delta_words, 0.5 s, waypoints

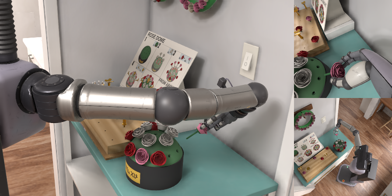R 197 498 960, -78 62 -6, 30 45 84, 35, tips 13 14 104, 20 62 105, 5 63 106, -8 36 47. Base. Camera 1503, 1 39 92, 100 -3 0

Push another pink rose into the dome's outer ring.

R left 13 down 13 near 7 tipnear 2 cw 1 tipleft 2 close 14t501512498i499494499m500494499r500499501 B500500500
